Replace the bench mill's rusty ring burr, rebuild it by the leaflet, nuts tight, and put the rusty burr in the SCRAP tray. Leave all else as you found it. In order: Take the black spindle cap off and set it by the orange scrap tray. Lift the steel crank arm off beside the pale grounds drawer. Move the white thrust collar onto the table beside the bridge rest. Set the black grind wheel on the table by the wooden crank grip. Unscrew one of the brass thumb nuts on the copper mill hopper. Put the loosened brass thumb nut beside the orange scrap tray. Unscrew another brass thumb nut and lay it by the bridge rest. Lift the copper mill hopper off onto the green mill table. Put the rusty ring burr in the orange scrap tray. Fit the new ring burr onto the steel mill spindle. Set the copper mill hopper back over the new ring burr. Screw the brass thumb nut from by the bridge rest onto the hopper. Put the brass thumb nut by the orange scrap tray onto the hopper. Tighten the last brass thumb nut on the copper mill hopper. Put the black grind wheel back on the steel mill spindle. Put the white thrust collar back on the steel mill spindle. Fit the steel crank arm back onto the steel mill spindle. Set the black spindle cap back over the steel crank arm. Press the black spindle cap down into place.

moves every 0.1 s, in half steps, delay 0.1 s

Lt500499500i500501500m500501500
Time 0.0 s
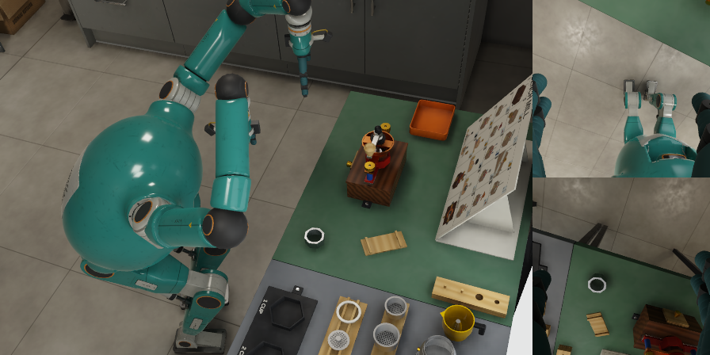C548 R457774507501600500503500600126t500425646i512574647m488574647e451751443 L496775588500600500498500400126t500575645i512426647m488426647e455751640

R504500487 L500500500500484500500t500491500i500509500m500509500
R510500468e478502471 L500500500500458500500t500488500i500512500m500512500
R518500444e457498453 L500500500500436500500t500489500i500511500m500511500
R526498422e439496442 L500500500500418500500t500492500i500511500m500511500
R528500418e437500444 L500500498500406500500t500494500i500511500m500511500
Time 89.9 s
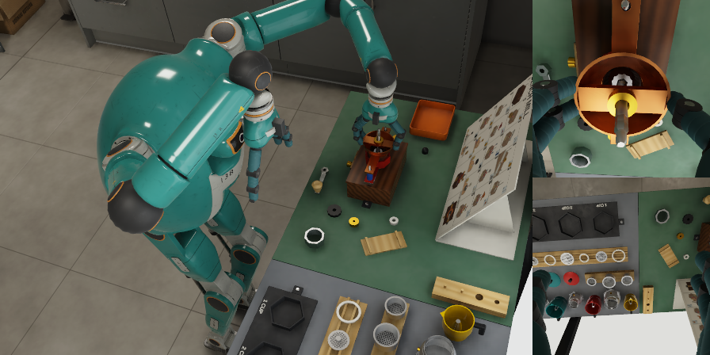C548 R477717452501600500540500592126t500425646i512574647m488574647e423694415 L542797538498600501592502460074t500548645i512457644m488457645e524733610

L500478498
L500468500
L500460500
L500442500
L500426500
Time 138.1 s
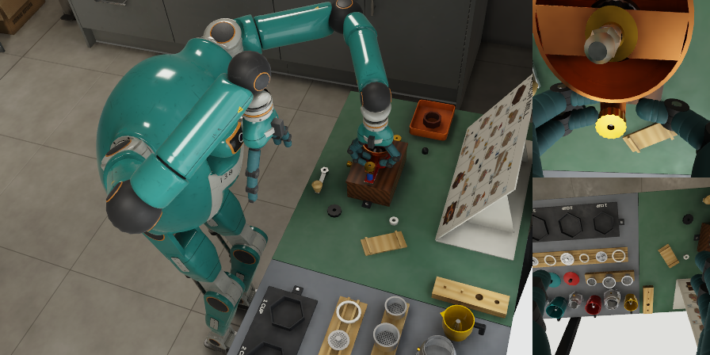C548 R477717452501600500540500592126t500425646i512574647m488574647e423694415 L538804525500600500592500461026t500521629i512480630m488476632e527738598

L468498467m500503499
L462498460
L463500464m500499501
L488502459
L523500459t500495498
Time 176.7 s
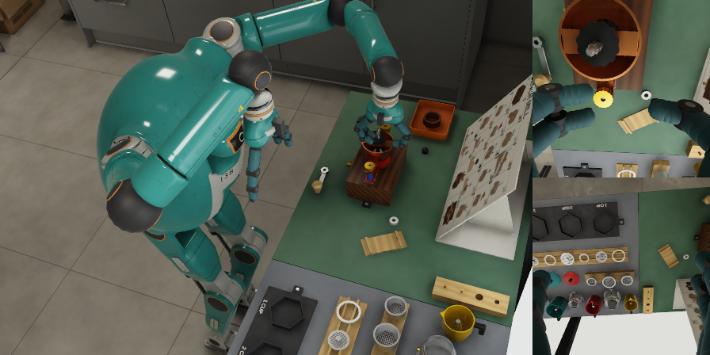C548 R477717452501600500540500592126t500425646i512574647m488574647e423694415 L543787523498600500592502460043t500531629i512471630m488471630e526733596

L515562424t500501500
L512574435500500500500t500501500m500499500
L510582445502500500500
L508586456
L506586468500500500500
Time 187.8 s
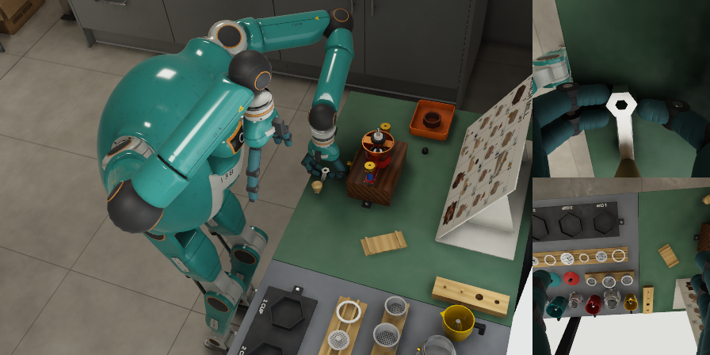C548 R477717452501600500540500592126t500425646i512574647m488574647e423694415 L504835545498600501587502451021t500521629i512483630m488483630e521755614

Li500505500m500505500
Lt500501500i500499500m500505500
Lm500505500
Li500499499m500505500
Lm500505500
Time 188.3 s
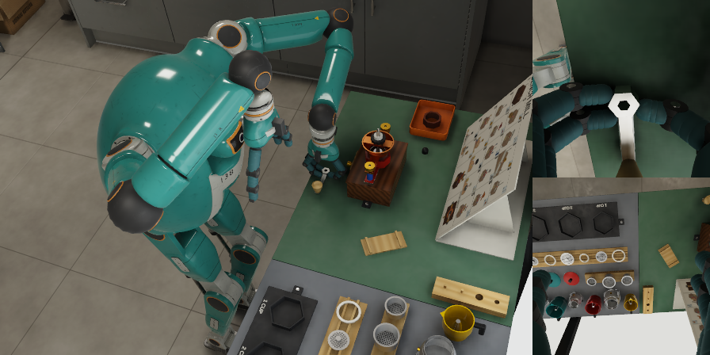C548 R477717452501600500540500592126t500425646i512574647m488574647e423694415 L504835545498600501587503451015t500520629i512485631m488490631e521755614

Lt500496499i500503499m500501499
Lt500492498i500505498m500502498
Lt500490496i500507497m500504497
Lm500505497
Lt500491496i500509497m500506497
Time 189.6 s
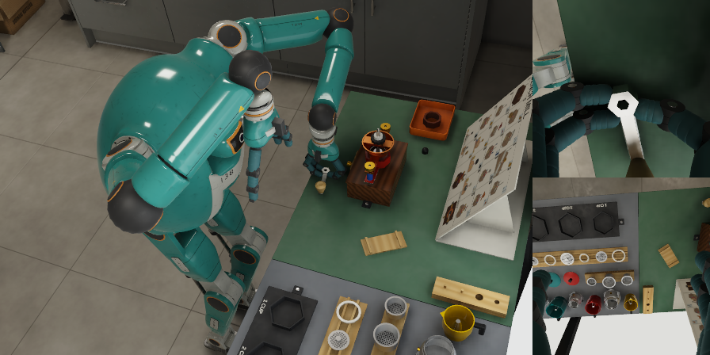C548 R477717452501600500540500592126t500425646i512574647m488574647e423694415 L504834545498600501587503451012t500517629i512486631m488492630e521755615

L510432498500498500500
L517414495500496500500e503444504
L527404491500496500500e501436504
L537402489500496500500e500440502
L546406487500494502500e500448500
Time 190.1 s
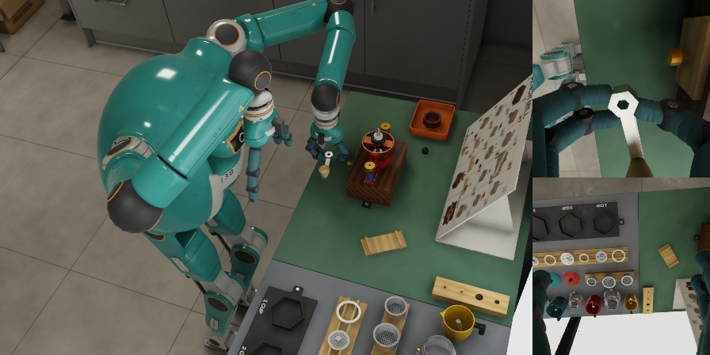C548 R477717452501600500540500592126t500425646i512574647m488574647e423694415 L508815544498600501588502453012t500517629i512486631m488492630e522743616

L554410486500494502500
L562410483500496500500
L566420482500496500500
L569426479500496500500
L573434478500496500500
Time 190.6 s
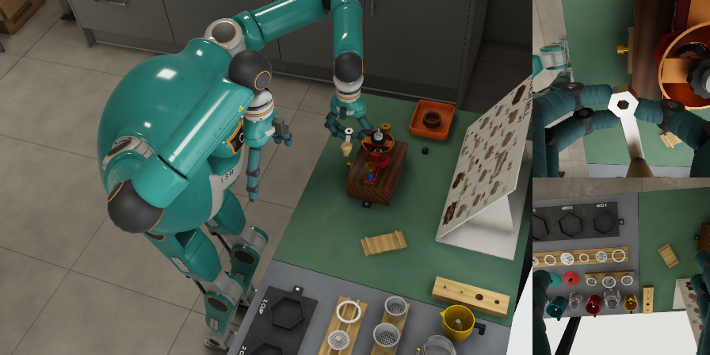C548 R477717452501600500540500592126t500425646i512574647m488574647e423694415 L524790540497600501590503457012t500517629i512486631m488492630e522731614

L572446481500496500500
L556470486500496498500
L539490489
L521500494
hold
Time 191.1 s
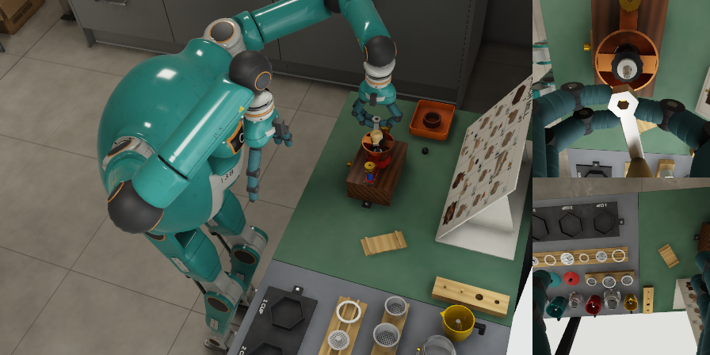C548 R477717452501600500540500592126t500425646i512574647m488574647e423694415 L541778535497600501592503460012t500517629i512486631m488492630e524728606

hold
hold
L497516505500506500500
L496528511500510498500
L498528511500508498500
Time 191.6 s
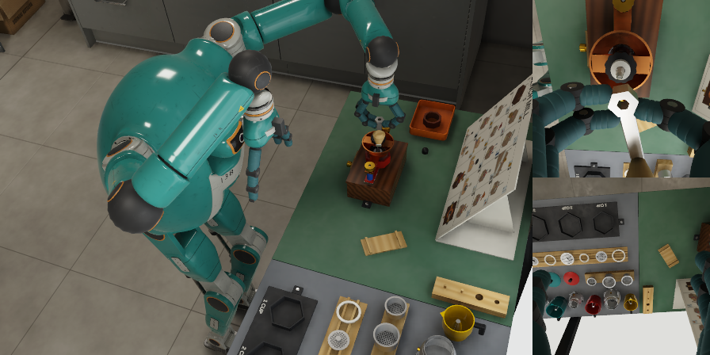C548 R477717452501600500540500592126t500425646i512574647m488574647e423694415 L541780535498600501591502459012t500517629i512486631m488492630e524728607

L499524506500506500500
L498520502500504500500
L498518500
L500518500
L500520500
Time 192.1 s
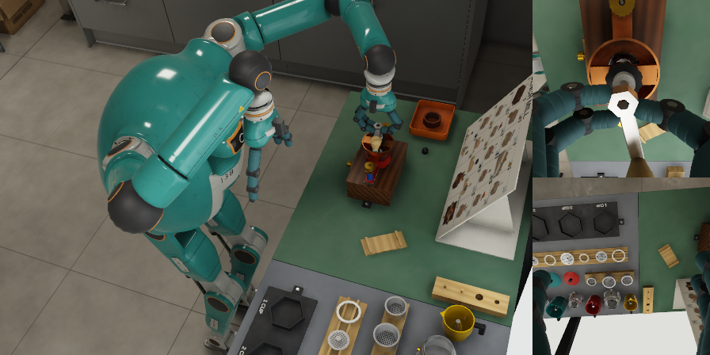C548 R477717452501600500540500592126t500425646i512574647m488574647e423694415 L540787537499600501589502454012t500517629i512486631m488492630e524732609

L500522500
L500520500
hold
L500502500t500490495i500509495m500505498
hold
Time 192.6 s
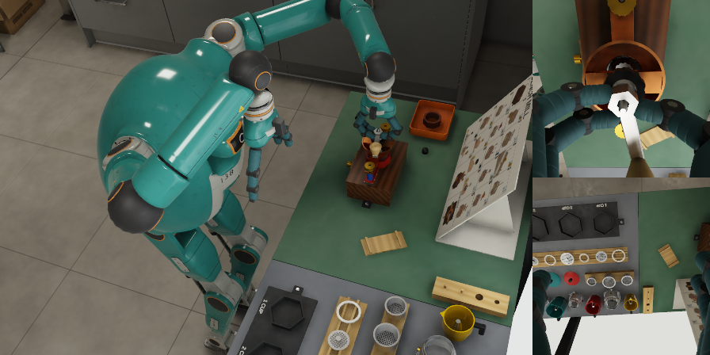C548 R477717452501600500540500592126t500425646i512574647m488574647e423694415 L540791537499600501589502454012t500517629i512486631m488492630e524733609

hold
hold
Lt500495498i500505498m500503499
Lt500501500i500501500m500501500
Lt500502500i500499500m500498500
Lt500503500i500497500m500497500
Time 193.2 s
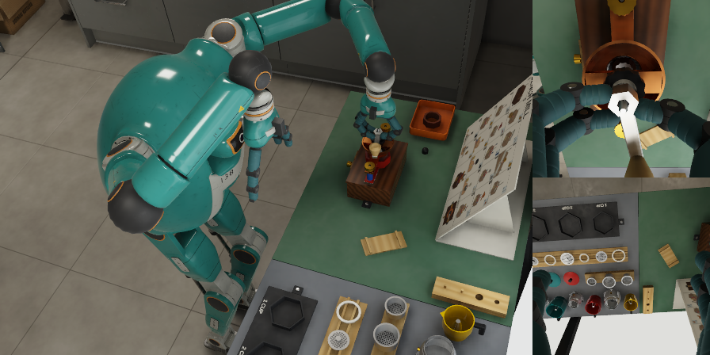C548 R477717452501600500540500592126t500425646i512574647m488574647e423694415 L540791537499600501589502454013t500518630i512485631m488492631e524733609

Lt500503500i500495500m500496500
Lt500504500i500494500m500491500
Lt500501500i500498500m500491500
hold
Lt500499500
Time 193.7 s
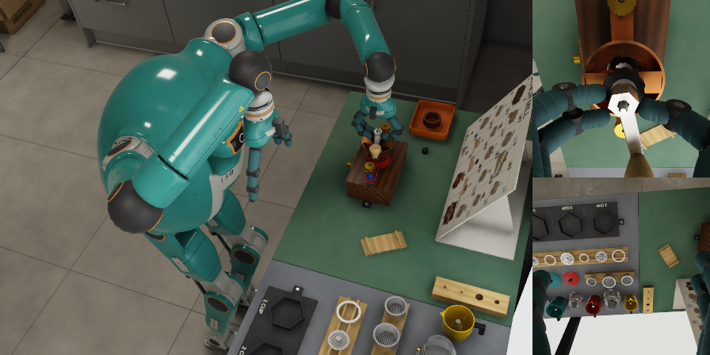C548 R477717452501600500540500592126t500425646i512574647m488574647e423694415 L540791537499600501589502454024t500522630i512480631m488482631e524733609

Lt500499500
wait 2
L500480500t500507500i500492500m500492499e498484498
L504460501
L518454511t500506500
L532466521500498502500
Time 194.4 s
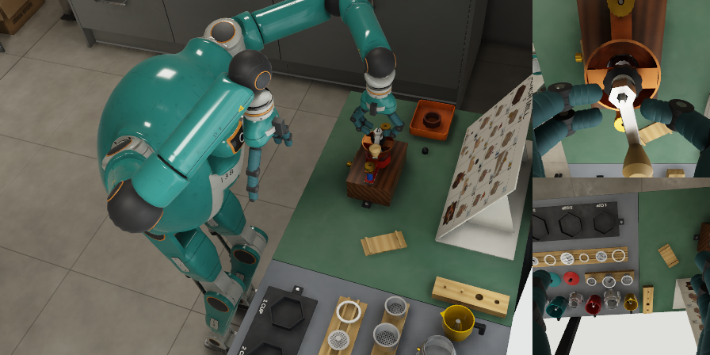C548 R477717452501600500540500592126t500425646i512574647m488574647e423694415 L541785537499600501589502454036t500527630i512474631m488474630e523730609

L555490533
L573520544500498502500
L578544547502496502500
L577558545502496502500
L571568542500498502500
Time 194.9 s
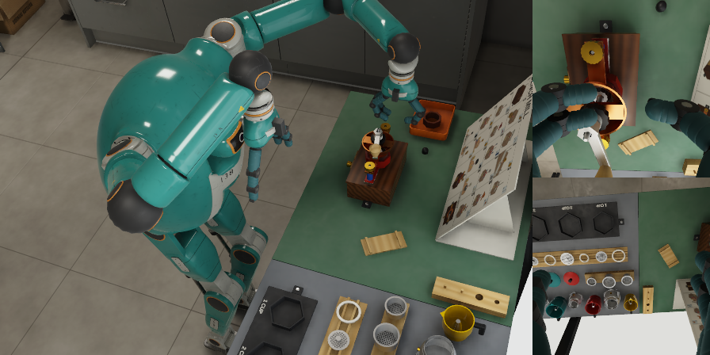C548 R477717452501600500540500592126t500425646i512574647m488574647e423694415 L556787546497600502590504456039t500529630i512473631m488473630e523732611

L566574539500498502500
L559580534500496500500
L552586531500496500500
L543588525502498500500
L532584517502498500500
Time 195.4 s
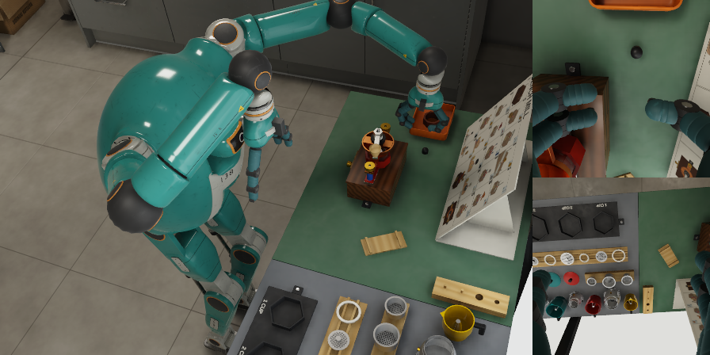C548 R477717452501600500540500592126t500425646i512574647m488574647e423694415 L574808556494600502591506459039t500529630i512473631m488472630e525742608

L518566509500498500500
L507544505500498500500
L502522502
hold
hold
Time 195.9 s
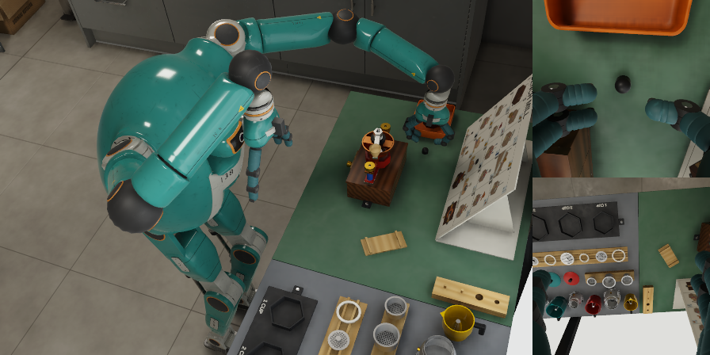C548 R477717452501600500540500592126t500425646i512574647m488574647e423694415 L579824559493600503592507460039t500529630i512473631m488472630e525750603

hold
L500518500t500493500i500505500m500505500
L500534500
L500540500i500505500m500505500
L500536500i500505500m500505500
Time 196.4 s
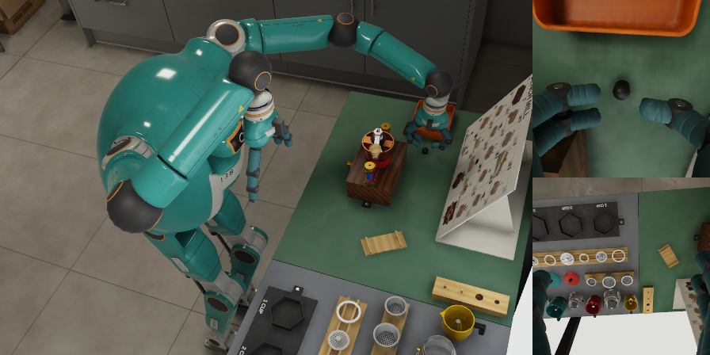C548 R477717452501600500540500592126t500425646i512574647m488574647e423694415 L579829559493600503592507460029t500523630i512477631m488476630e525752603

L500532498i500505500m500505500
L500526500t500499500i500505500m500505501
L500514500t500497500i500505500m500505501
Lt500496500i500505500m500505500
Li500505500m500506500
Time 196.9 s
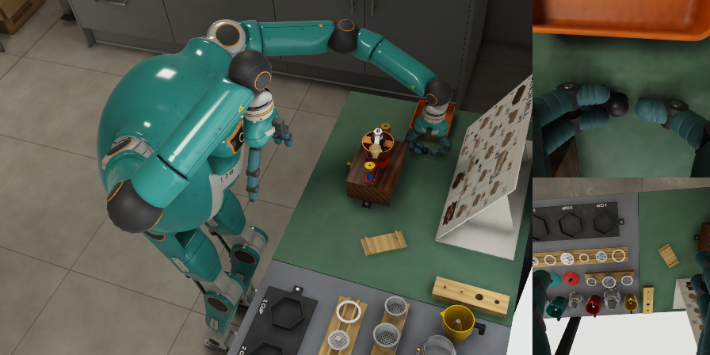C548 R477717452501600500540500592126t500425646i512574647m488574647e423694415 L579835559494600503592507460019t500520630i512484631m488483631e525756601

Lt500497500i500505500m500506500
Lt500497500i500505500m500505500
Lt500496500i500505499m500506499
Lt500501500i500503499m500501499
Lt500499499i500501499m500502499
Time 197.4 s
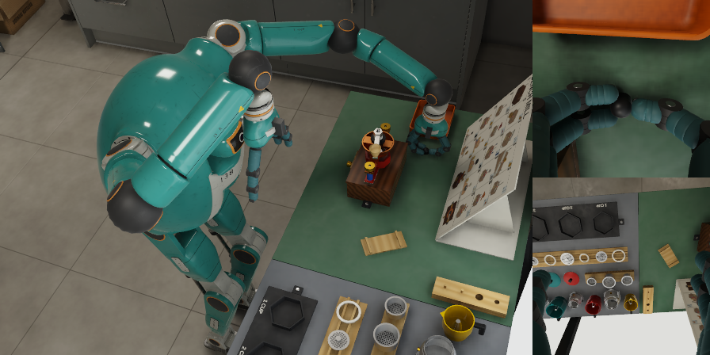C548 R477717452501600500540500592126t500425646i512574647m488574647e423694415 L579835559494600503592507460009t500516630i512490631m488490631e525756601

Lt500497498i500502498m500503498
Lt500497499
Lt500496499i500503499
hold
L500498500t500497499
